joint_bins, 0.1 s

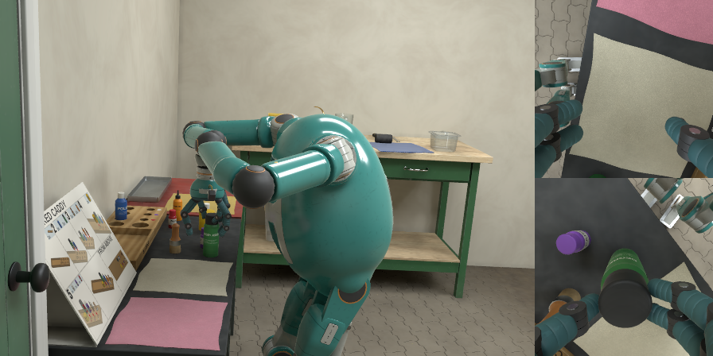R joints 85 47 -66 131 86 -95 -30, 311 -77 930, 1 -1 -100, -65 76 -1, 36, tips 0 -27 145, 12 28 147, -12 25 146. L joints 79 62 -54 129 -90 98 83, 355 157 960, 1 0 -100, 100 -1 1, 69, tips 0 44 145, 12 -42 146, -12 -42 146. Torso joints 467. Base. Camera 548 1706 1461, -22 -95 -22, -98 21 5

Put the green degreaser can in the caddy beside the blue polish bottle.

128 128 128 128 128 128 128 37 128 129 127 128 127 128 128 127 128 128 128 128 128 128 128 128 141 128 128 128 128 128 128 128 128 128 128 128 128 128
